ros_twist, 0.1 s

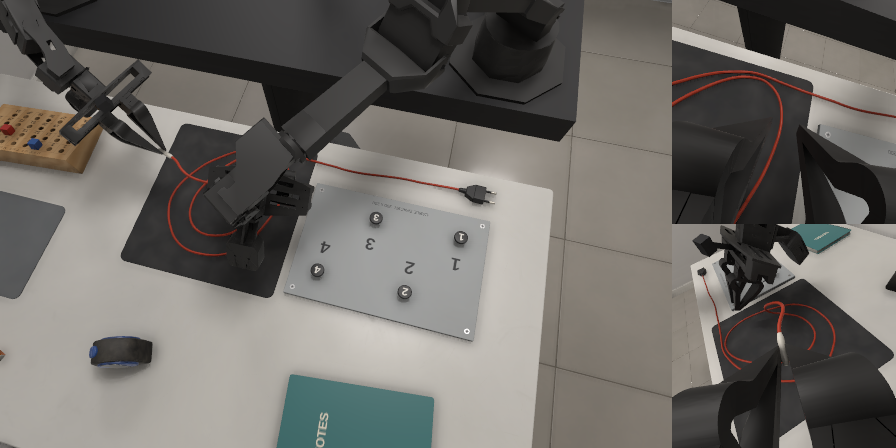R 442 -41 918, 27 70 -66, 94 -34 2, 5. L 420 139 856, -59 0 -80, -1 100 1, 24. Camera 707 329 1467, -35 -12 -93, -26 97 -3

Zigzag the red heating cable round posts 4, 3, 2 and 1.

right_twist: {linear: {x: 0.000, y: 0.001, z: 0.000}, angular: {x: 0.00, y: 0.00, z: 0.00}}
right_gripper: {position: 0.000}
left_twist: {linear: {x: -0.010, y: 0.007, z: -0.049}, angular: {x: 0.00, y: 0.00, z: 0.00}}
left_gripper: {position: 0.025}
